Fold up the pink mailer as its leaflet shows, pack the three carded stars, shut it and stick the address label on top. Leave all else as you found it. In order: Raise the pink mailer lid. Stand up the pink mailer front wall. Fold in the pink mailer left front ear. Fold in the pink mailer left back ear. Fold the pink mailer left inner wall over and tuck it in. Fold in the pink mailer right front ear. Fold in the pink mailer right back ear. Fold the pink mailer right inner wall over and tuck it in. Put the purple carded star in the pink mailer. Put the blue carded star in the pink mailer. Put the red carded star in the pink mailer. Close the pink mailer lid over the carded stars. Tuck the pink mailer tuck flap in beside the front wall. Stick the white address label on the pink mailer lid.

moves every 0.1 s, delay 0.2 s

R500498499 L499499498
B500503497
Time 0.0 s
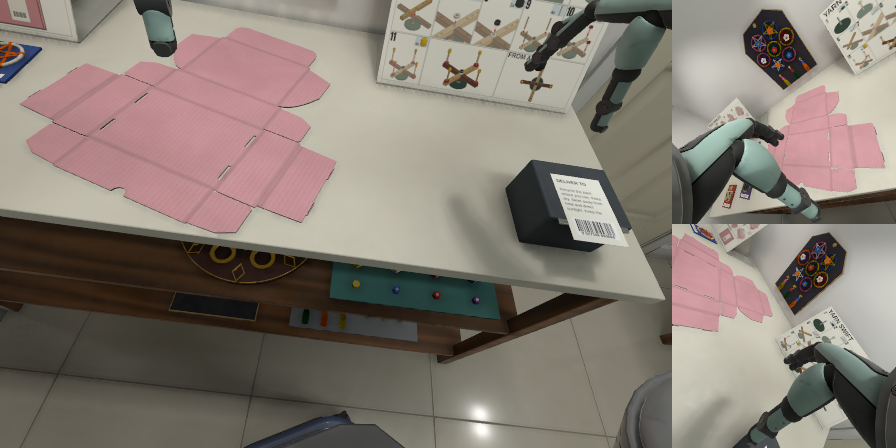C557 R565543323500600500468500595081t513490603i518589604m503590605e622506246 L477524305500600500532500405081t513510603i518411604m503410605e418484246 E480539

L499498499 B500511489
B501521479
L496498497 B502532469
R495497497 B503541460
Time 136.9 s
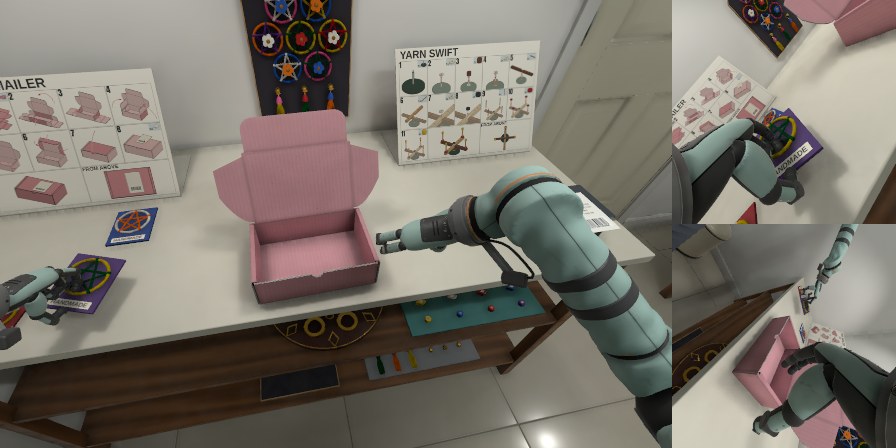C546 R531599334499587550400500498070t512498604i518581606m503580605e599598273 L390619322501599512487512402015t514478591i514439591m505462553e366542233 E500535

L544488499500516499500
L544488499500516499500
L544487501500516500500
L544488501500516500500
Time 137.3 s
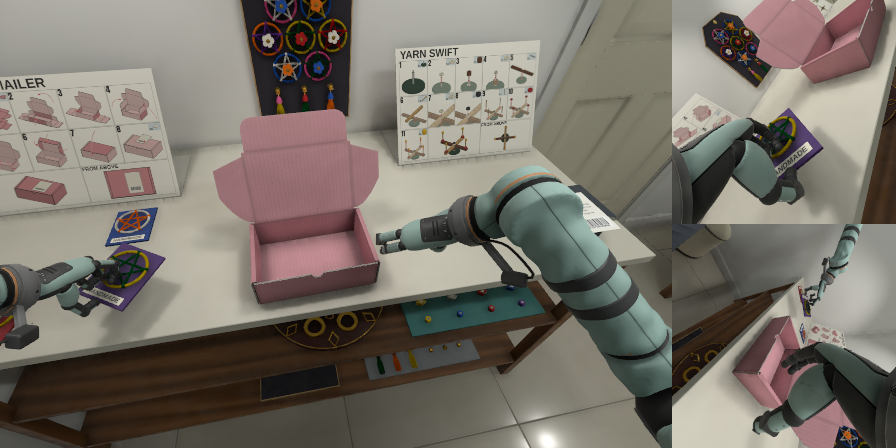C546 R531599334499587550400500498070t512498604i518581606m503580605e599598272 L407614322504599511467512406015t514478591i514439591m505462553e366543235 E500535

L545488501500516499500
L545488502500516499500
L544489504500515499500
L544490507500515499500
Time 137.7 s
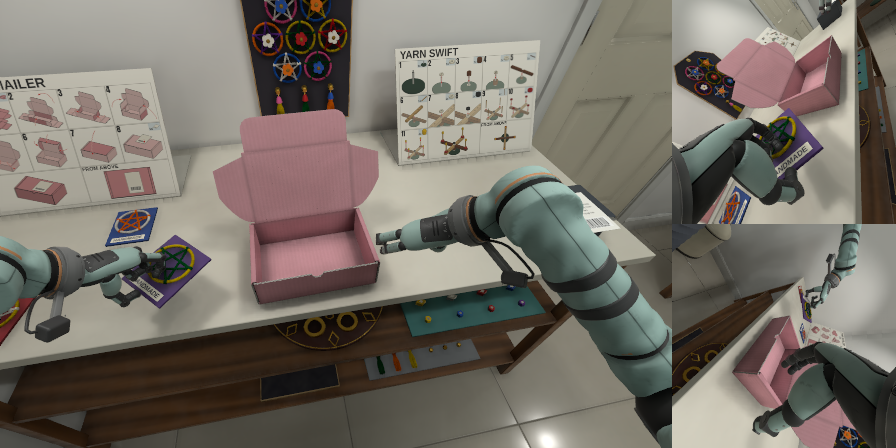C546 R531599334499587550400500498070t512498604i518581606m503580605e599598272 L426609323506599509445511417015t514478591i514439591m505462553e366552241 E500535

L544492511500516499500
L544495515500517500500
L543497519501516500500
L542498522501515499500
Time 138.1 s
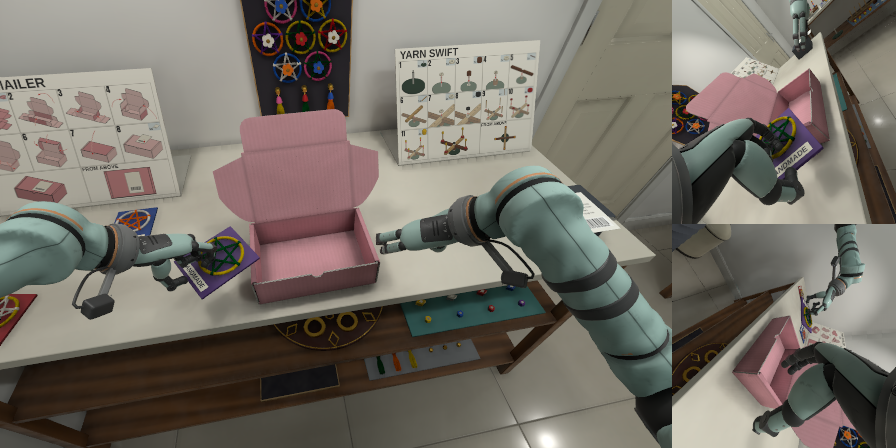C546 R531599334500587550400500498070t512498604i518581606m503580605e599598272 L445606327509599507427511433015t514478591i514439591m505462553e371563255 E500535

L542500525500516499500
L542501526500516500500
L541501527501515500500
L541501527501515499500
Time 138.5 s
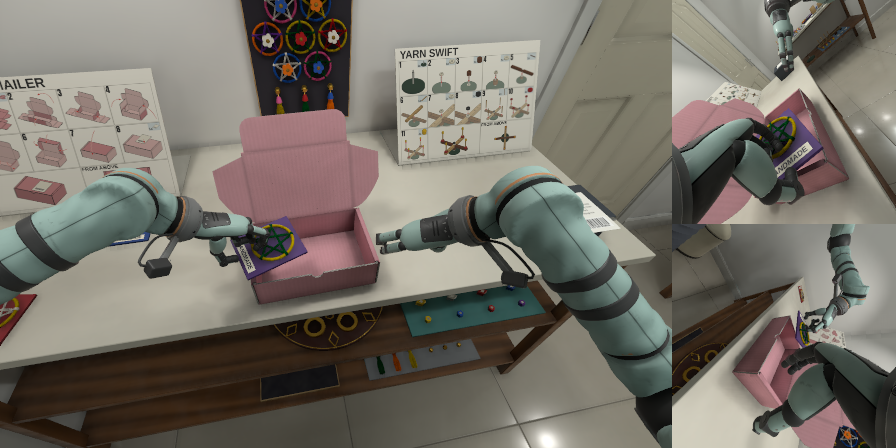C546 R531599334500587550400500498070t512498604i518581606m503580605e599598272 L467607339510599504411511456015t514478591i514439591m505462553e389573278 E500535

L531500520501511499500
L514499508
L502499501501500500500
hold
